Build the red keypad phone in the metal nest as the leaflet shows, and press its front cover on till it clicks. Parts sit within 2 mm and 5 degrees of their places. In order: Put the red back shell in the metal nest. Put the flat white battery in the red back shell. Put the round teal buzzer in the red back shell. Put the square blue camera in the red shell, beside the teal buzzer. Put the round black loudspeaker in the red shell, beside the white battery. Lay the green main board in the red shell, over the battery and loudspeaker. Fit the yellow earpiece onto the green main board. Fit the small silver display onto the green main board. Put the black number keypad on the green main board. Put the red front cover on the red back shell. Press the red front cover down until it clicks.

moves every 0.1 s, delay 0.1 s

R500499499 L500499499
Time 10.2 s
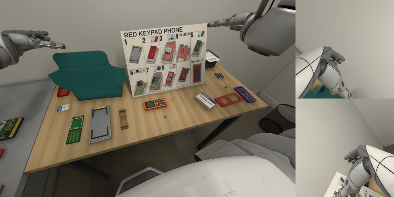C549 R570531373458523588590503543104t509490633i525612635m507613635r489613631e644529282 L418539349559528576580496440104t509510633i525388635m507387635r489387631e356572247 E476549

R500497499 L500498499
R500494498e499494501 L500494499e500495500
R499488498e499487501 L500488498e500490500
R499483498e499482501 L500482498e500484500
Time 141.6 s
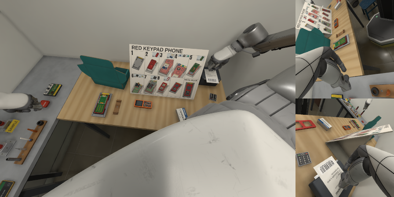C560 R601630380504599510402506480000t518539622i519563624m507547580r489543571e630526315 L364620302470594516409476467002t517463622i519436624m507453581r489457571e348540206 E471560

R468504529514507512500e506528498
R470503521513504510500
R476503513511501508500
R483502508509499505500
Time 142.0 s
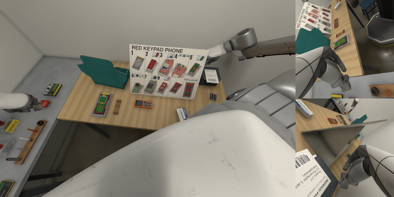C560 R589632392489596527401492487000t518539622i519563624m507547580r489543571e632538315 L364620302470594516409476467002t517463622i519436624m507453581r489457571e349540206 E471560

R491501503
hold
R499498498
hold
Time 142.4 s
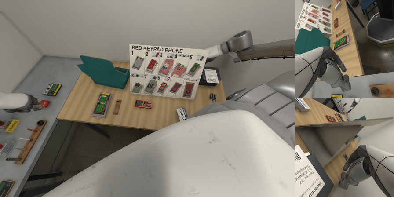C560 R586632394486594532402490486000t518539622i519563624m507547580r489543571e633541315 L364620302470594516409476467002t517463622i519436624m507453581r489457571e349539206 E471560

R497499499501500501500
R491501502503499502500
R484503504506497503500
R476505507509496504500
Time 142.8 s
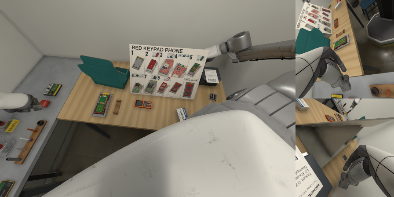C560 R583633395484593534402489485000t518539622i519563624m507547580r489543571e633542315 L364620303470594516409476467002t517463622i519436624m507453581r489457571e349539206 E471560

R470506508511495505500
R466506509511494505500
R465506509511493505500
R466506508510492504500
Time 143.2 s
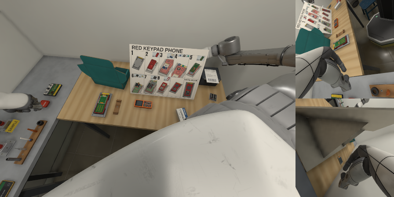C560 R570636400475585545404485475000t518539622i519563624m507547580r489543571e633553315 L364620303470594516409476467002t517463622i519436624m507453581r489457571e349540206 E471560

R469506507510491503500
R471506505509491502500
R473506504509492501500
R475506504508493500500
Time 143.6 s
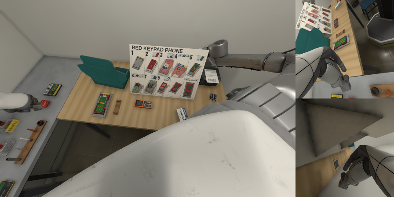C560 R557638403465578553409486461000t518539622i519563624m507547580r489543571e629564318 L364620302470594516409476467002t517463622i519436624m507453581r489457571e349539206 E471560

R478507503508493499500
R479507503507493498500
R480508502507493497500
R481508502507494497500
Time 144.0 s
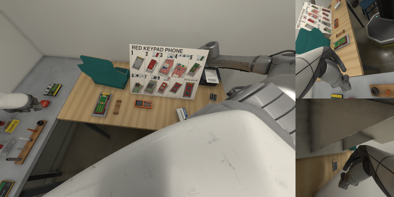C560 R547642405461572557413492451000t518539622i519563624m507547580r489543571e625571321 L364620302470594516409476467002t517463622i519436624m507453581r489457571e349539206 E471560

R481509501507494497500
R481511501507494496500
R480514501506494495500
R481518501505494495500
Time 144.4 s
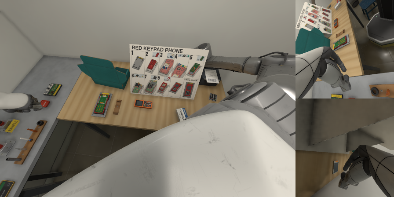C560 R539646406459568561418502443000t518539622i519563624m507547580r489543571e621575325 L365620302470594516409476467002t517463622i519436624m507453581r489457571e349539206 E471560

R483518502504494495500
R487515503503495496500
R492509502501497497500
R497504500
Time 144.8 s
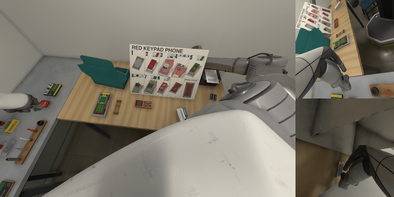C560 R533654407459568561423510437000t518539622i519563624m507547580r489543571e615580329 L365620302470594516409476467002t517463622i519436624m507453581r489457571e349539206 E471560

hold
hold
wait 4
R500499498
hold
